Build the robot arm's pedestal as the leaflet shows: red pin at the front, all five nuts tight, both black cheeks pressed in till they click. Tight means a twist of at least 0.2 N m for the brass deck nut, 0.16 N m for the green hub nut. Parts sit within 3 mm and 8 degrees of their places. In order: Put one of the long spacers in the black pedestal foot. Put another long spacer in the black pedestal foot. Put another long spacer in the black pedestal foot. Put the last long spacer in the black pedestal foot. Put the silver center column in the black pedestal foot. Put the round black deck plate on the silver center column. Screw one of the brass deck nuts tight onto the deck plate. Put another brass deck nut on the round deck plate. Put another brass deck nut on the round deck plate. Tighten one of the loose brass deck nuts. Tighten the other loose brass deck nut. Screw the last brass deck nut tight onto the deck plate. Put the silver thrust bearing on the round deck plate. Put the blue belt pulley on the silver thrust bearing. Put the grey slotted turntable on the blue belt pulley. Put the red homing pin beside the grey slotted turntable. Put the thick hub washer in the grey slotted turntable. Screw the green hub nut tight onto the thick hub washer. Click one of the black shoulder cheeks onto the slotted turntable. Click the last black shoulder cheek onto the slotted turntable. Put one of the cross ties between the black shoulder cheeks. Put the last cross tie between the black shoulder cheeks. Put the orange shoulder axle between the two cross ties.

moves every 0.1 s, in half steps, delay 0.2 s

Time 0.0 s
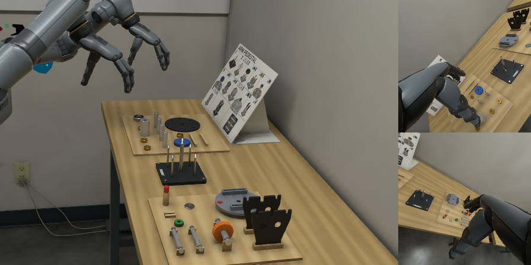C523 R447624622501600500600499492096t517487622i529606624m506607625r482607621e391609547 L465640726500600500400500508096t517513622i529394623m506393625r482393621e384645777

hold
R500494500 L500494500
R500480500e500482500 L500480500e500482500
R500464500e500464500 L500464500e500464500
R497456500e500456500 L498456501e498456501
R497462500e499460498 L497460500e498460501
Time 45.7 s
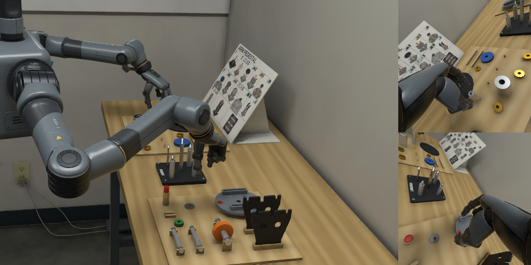C523 R516682625500600499559501581032t517513623i526579625m506544575r487540567e437653548 L472691767500600499402500520035t517479623i526427625m506428625r487460567e359644780

L498536494t500496500i500505500m500505500
L499530498t500497500i500505500m500505500
L500520500t500497500i500505500m500505500
Lt500497500i500505500m500505500
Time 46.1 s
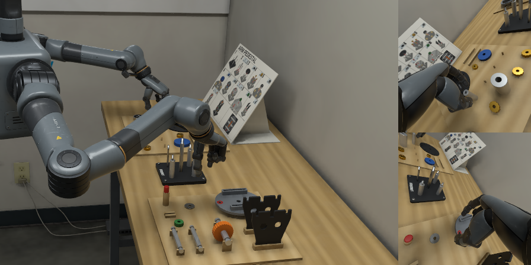C523 R516682625500600499559501581032t517513623i526579625m506544575r487540567e437653548 L472698766499600499402500520025t517475623i525433625m506433625r487460567e359647779

Lt500496500i499505500m500505500
Li499505500m500505500
Lt500496500i499506500m500505500
Lt500496500i499506500m500506500
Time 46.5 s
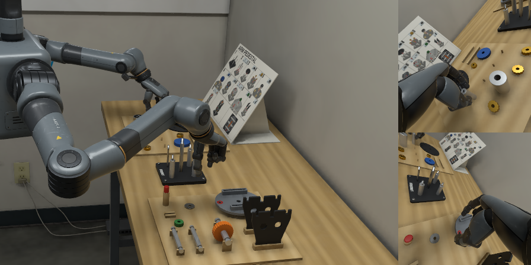C523 R516682625500600499559501581032t517513623i526579625m506544575r487540567e437653548 L472699766500600499402500520017t517472623i525438625m506439625r487460567e359647779

Lt500496500i499506500m500506500
Lt500498500i499506499m500506499
Lt500496499i500503499m500502499
Lt501490497i500504498m500503497r500500498
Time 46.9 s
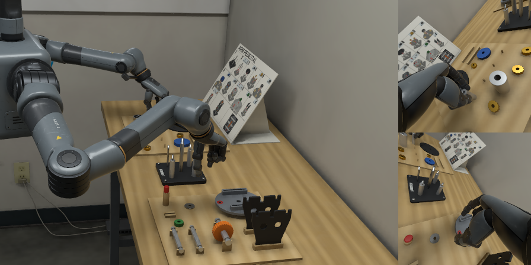C523 R516682625500600499559501581032t517513623i526579625m506544575r487540567e437653548 L472699766500600499402500520008t517470624i524445625m506445625r487460567e359647779

Lt501483494i500506497m500505496r500500497
hold
Lt501485495i499509497m500507497r500500497
Lm500508497r500500497
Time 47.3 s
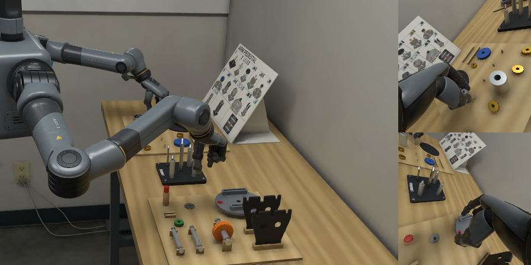C523 R516682625499600499559501581032t517513623i526579625m506544575r487540567e437653548 L472699766500600499402500520006t517467623i524444625m506445624r487460564e359647779

L500496500
L500482500r500500497
L499466498
L499454498503500500500
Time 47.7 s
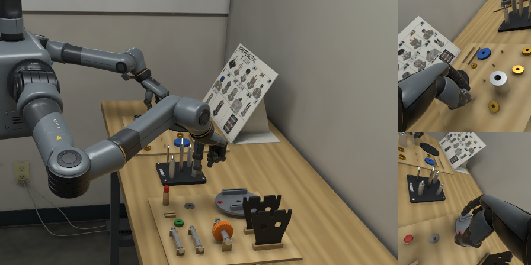C523 R516682625499600499559501581032t517513623i526579625m506544575r487540567e437653548 L472698766500600499402500520006t517467623i524445625m506445625r487460561e359647779

L501452494t502486496r500499497
L506466479500496500500
L511484463498494501500
L516490443500492500500
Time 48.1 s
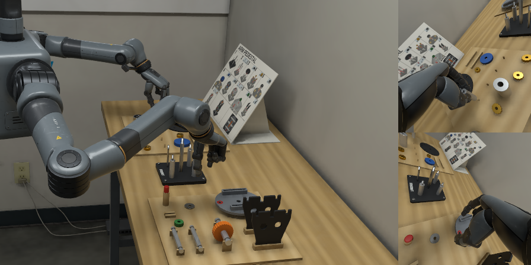C523 R516682625500600499559501581032t517513623i526579625m506544575r487540567e437653548 L473689764500600500402500518006t517467623i524445625m506445625r487459558e360644780

L519486428500490500500r500498499
L522482413500488500500
L525480400500486500500
L525478395502484499500
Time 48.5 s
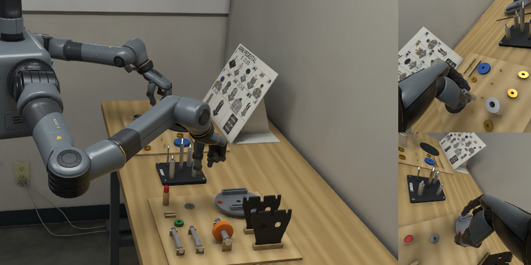C523 R516682625500600499559501581032t517513623i526579625m506544575r487540567e437653548 L476686750499600500401499511006t517467623i524445625m506445625r486457556e366648779

L524480396502484499500
L522480397500484500500e572520475
L521480396500484500500e578514470
L520480394500486500500e581514463
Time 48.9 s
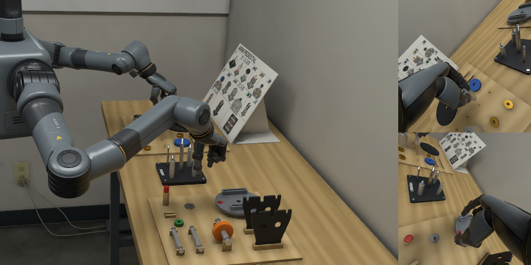C523 R516682625500600499559501581032t517513623i526579625m506544575r487540567e437653548 L480682730499600501400499501006t517467623i524445625m506445625r486457556e376652775

L517480394500486500500e583512456
L517480394500484500500e584508448
L515480395500484500500e583504440
L511482406500488500500e570498446
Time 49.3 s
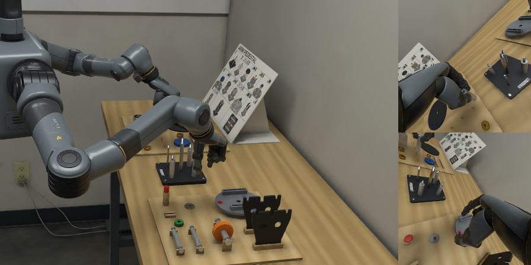C523 R516682625500600499559501581032t517513623i526579625m506544575r487540567e437653548 L484678707499600501401499489006t517467623i524445625m506445625r486457556e394655767

L508486421500490500500
L508492440500492500500
L505500455499494498500
L503508475499496498500
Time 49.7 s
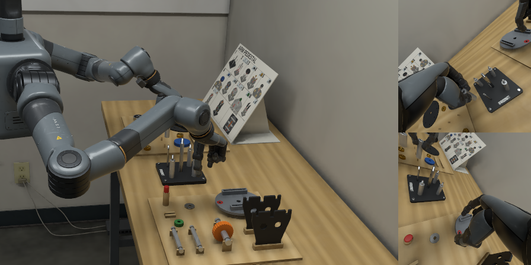C523 R516682624499600499559501581032t517513623i526579625m506544575r487540567e437653548 L486675686499600501402499479006t517467623i524445625m506445625r486457556e412655752

L500514490500498500500
L499510498
hold
L500500500
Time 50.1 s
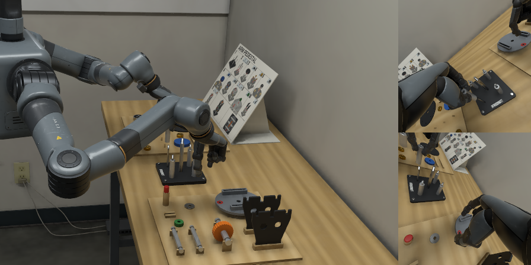C523 R516682625500600499559501581032t517513623i526579625m506544575r487540567e437653548 L486677683500600501403500477006t517467623i524445625m506445625r486457556e413656749

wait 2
L501504502499500498500
L503508500497500497500
L503510500497500497500
L501510502
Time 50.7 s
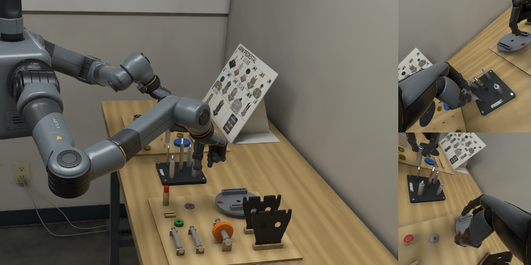C523 R516682625499600499559501581032t517513623i526579625m506544575r487540567e437653548 L487678683500600500403500477006t517467623i524445625m506445625r486457556e413657750

L501510502499500498500
L501510502
L500508500
L500504500
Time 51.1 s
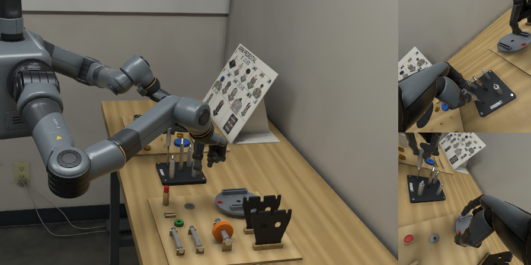C523 R516682625499600499559501581032t517513623i526579625m506544575r487540567e437653548 L487680683502600499403501477006t517467623i524445625m506445625r486457556e411658750

L500502500
hold
hold
hold
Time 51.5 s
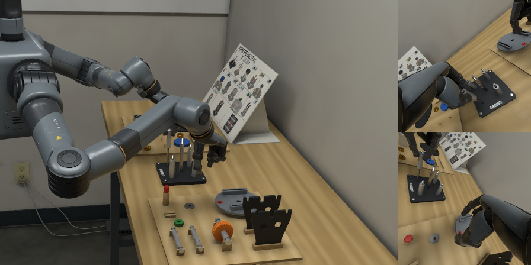C523 R516682625500600499559501581032t517513623i526579625m506544575r487540567e437653548 L487681683502600499403501477006t517467623i524445625m506445625r486457556e411658750

L500508500
L499522498
L497540500
L498552501
L500558500e487516503
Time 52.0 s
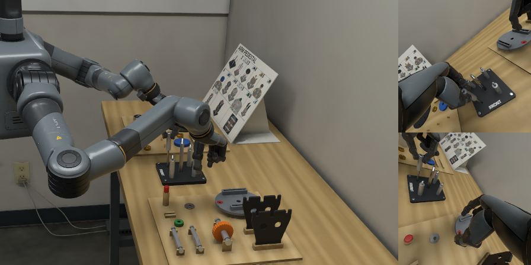C523 R516682625500600499559501581032t517513623i526579625m506544575r487540567e437653548 L487686683502600499403501477006t517467623i524445625m506445625r486457556e410660750

L500558500
L498544501
L497528500
L499514498
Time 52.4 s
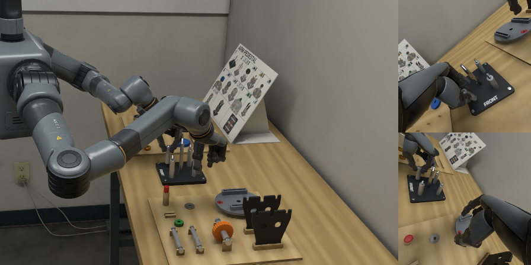C523 R516682625499600499559501581032t517513623i526579625m506544575r487540567e437653548 L487697683502600499403501477006t517467623i524445625m506445625r486457556e407663750

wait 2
L500500500t501489497i499507497m500505497
Lt500496499i500502499m500502499
L500498500t500501500i500499500m500499500
L500494500502500499500t500501500i500499500m500499500
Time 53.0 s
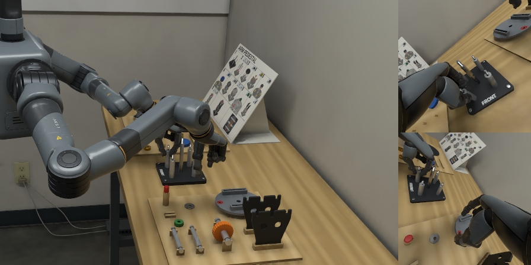C523 R516682625500600499559501581032t517513623i526579625m506544575r487540567e437653548 L487699683502600499403501477006t517468623i524445625m506445625r486457556e407664750

L500480500t500502500i500498500m500498500
L500460500t500502500i500498500m500498500
L500432503t500506500i501493500m500493500r500501502
L499412508500502500500t500511500i501487500m500486500r500501505e516464510
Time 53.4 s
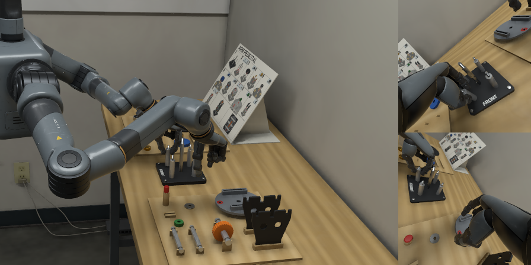C523 R516682625499600499559501581032t517513623i526579625m506544575r487540567e437653548 L487694683502600500403502477011t517470623i524442625m506443625r486457556e408663750

L497412518500508500500t500515500i502484499m500482499r500501505
L494428531500514500500t500517500i502482500m500481500r500501505
L491462546500520500500t500511500m500488500r500501505
L490492560501526502500t500504500r500501504
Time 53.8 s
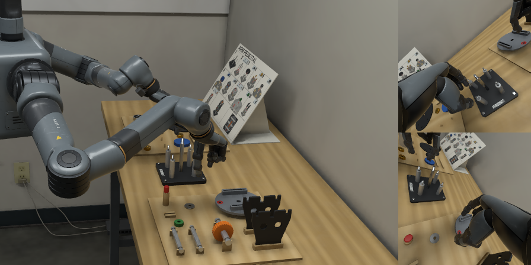C523 R516682624499600499559501581032t517513623i526579625m506544575r487540567e437653548 L487677687503600499402502482042t517484623i526426625m506425624r487458561e409656754

L485512574501532502500r500501504
L480518580500536500500
L477518583500536500500
L474518583501538502500
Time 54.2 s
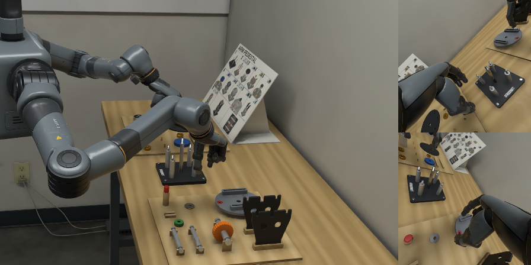C523 R516682625499600499559501581032t517513623i526579625m506544575r487540567e437653548 L484678702502600499400502505053t517488623i527419625m506419625r487460566e396655766

L472520580501538502500
L469520579500536500500
L465520580500536500500
L462520580501538502500
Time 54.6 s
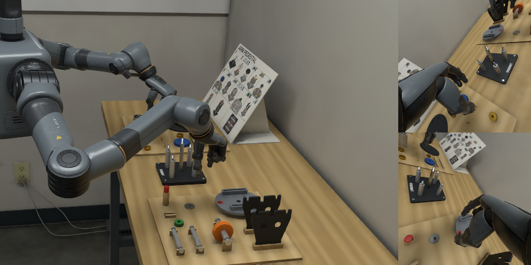C523 R516682625499600499559501581032t517513623i526579625m506544575r487540567e437653548 L478682719501600499406502533053t517488623i527419625m506419625r487460567e379651775

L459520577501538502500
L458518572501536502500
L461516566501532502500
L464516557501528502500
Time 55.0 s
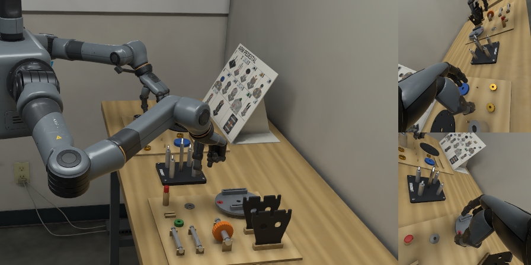C523 R516682625499600499559501581032t517513623i526579625m506544575r487540567e437653548 L470686736501600500418501558053t517488623i527419625m506419625r487460567e366644780

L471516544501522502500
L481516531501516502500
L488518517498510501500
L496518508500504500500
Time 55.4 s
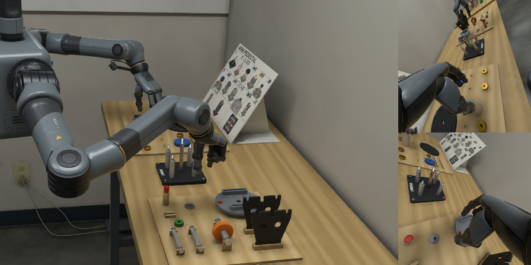C523 R516682625500600499559501581032t517513623i526579625m506544575r487540567e437653548 L464689746501600500429501571053t517488623i527419625m506419625r487460567e361642780

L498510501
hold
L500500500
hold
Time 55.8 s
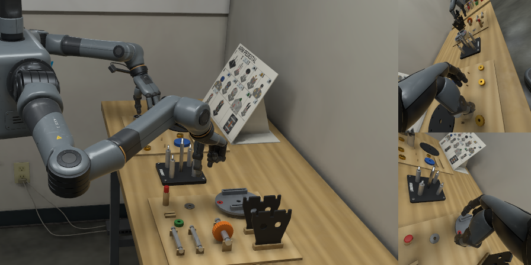C523 R516682625500600499559501581032t517513623i526579625m506544575r487540567e437653548 L463691747501600500431501572053t517488623i527419625m506419625r487460567e360643780

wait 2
L505498509498496501500
L511494520498492501500
L517492530500488500500
L519490536501484502500
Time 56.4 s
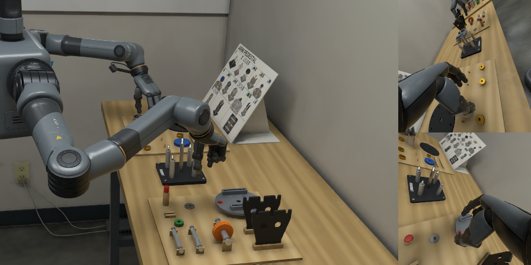C523 R516682625500600499559501581032t517513623i526579625m506544575r487540567e437653548 L464691748500600499429501571053t517488623i527419625m506419625r487460567e360643780

L522494539501484502500e510490502
L519498536500486500500
L513506526500490500500
L506512513500494500500
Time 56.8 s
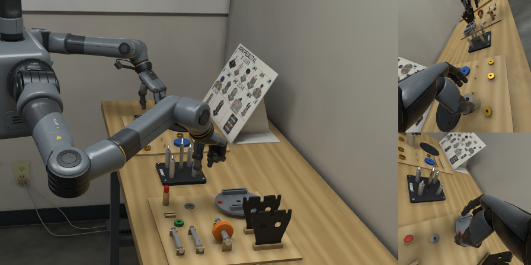C523 R516682625500600499559501581032t517513623i526579625m506544575r487540567e437653548 L469690757500600499421500562053t517488623i527419625m506419625r487460567e363642780

L501510504
hold
hold
hold
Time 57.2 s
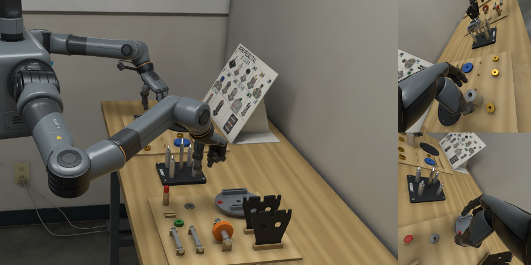C523 R516682625500600499559501581032t517513623i526579625m506544575r487540567e437653548 L470691758500600499420500559053t517488623i527419625m506419625r487460567e363642780

L500500500
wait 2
L500506500t500494500i500505500m500505500
L500514500
L500524500i500505500m500505500
L500530500t500496500i499506500m500505500
L499526498t500496500i499506500m500505500
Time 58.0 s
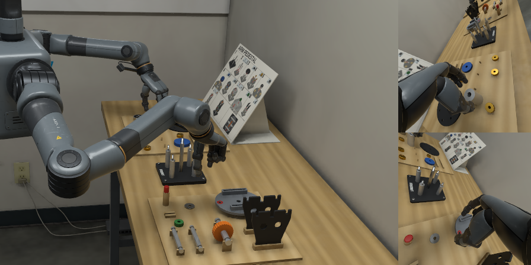C523 R516682625500600499559501581032t517513623i526579625m506544575r487540567e437653548 L470693758500600499420500559044t517484624i526423625m506423625r487460567e363644780

L499516498i499506500m500505500
L500508500t500496500i499507500m500505500
Lt500496500i499507500m500505500
L500500500t500496500i499507500m500505500
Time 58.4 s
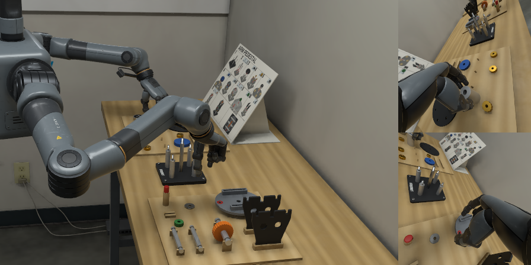C523 R516682625500600499559501581032t517513623i526579625m506544575r487540567e437653548 L470698758500600499420500560034t517480624i526430625m506429625r487460567e363645779

Lt500501500i500502499m500505500
L500500500m500505500
Lt500494499i500506499m500502499
Lt501485497i499509498m500503498r500500497
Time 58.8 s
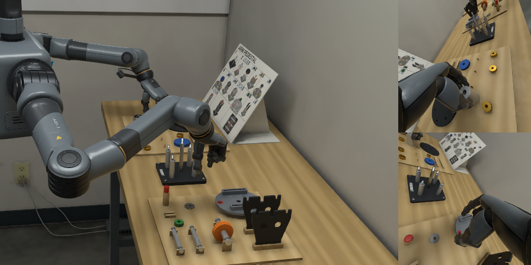C523 R516682625500600499559501581032t517513623i526579625m506544575r487540567e437653548 L470698758500600499420500560029t517480624i525434625m506434625r487460567e363645779

Lt501483497m500504498
Li499508498r500500497
Li499509498m500505498r500500497
L500496500t502485497m500506498r500500497
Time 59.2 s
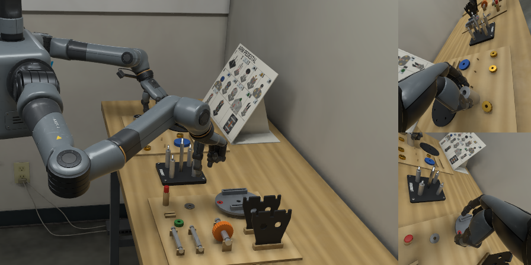C523 R516682625500600499559501581032t517513623i526579625m506544575r487540567e437653548 L470698758500600499420500559027t516478624i525435625m506434624r487460564e363645779

L502480499t502484497r500500497
L502458496500498500500i499510497r500500497
L505430483500494500500t502483496m500507497
L512412467500490500500t502482496i499511497r500499497
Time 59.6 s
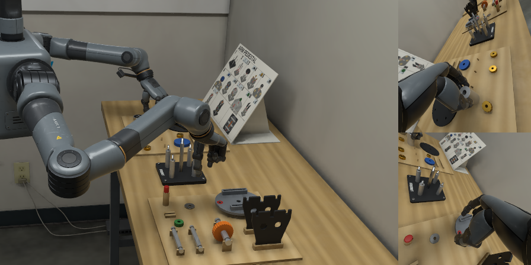C523 R516682625499600499559501581032t517513623i526579625m506544575r487540567e437653548 L470696758500600499419500559026t517477624i525435625m506434625r487460561e363644780

L520424448502484499500t502480495i499512497m500508497
L525452433500480500500
L532468415500476500500r500499499
L536472404500470500500
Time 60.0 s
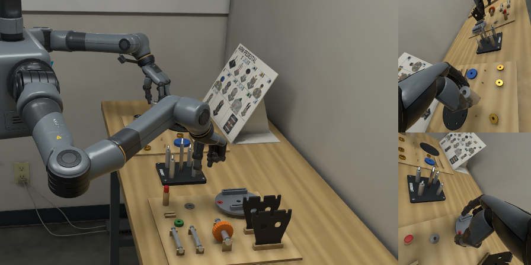C523 R516682625500600499559501581032t517513623i526579625m506544575r487540567e437653548 L473680750500600500414500551026t516477624i525435625m506434624r487459558e367640780

L538472397500468500500
L536472396500468500500
L536472396502468499500
L536472396500468497500
